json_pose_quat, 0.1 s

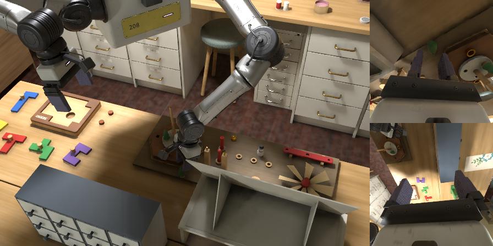R 389 -343 525, 18 12 -98, 66 -75 3, 94. L 400 -69 89, 0 -17 -99, -100 0 0, 36. Base. Camera 1169 -419 1149, -63 30 -72, 47 88 -5
{"right": {"position": [0.389, -0.343, 0.525], "rotation": [0.023, -0.929, -0.355, -0.105], "gripper": 0.094}, "left": {"position": [0.400, -0.069, 0.089], "rotation": [0.060, 0.704, -0.705, 0.061], "gripper": 0.036}, "base": [0.000, 0.000, 0.000]}

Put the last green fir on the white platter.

{"left": {"position": [0.400, -0.069, 0.083]}}
